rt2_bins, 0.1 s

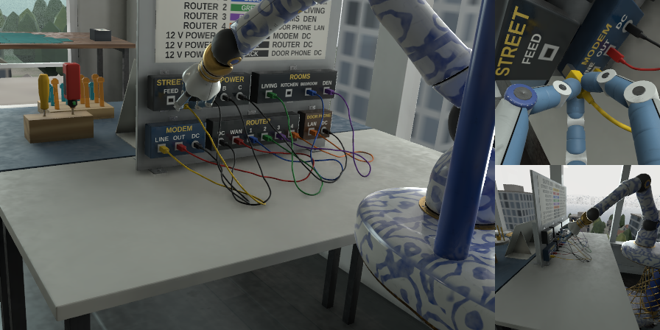R 657 330 1009, 76 8 -64, -63 -9 -77, 5, tips 0 -5 144, 12 5 145, -12 5 145. Base. Camera -618 801 1315, 84 -43 -32, -43 -90 7

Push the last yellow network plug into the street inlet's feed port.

0 132 128 128 128 129 127 247 128 127 129 128 128 128 128 128 128 128 128 128
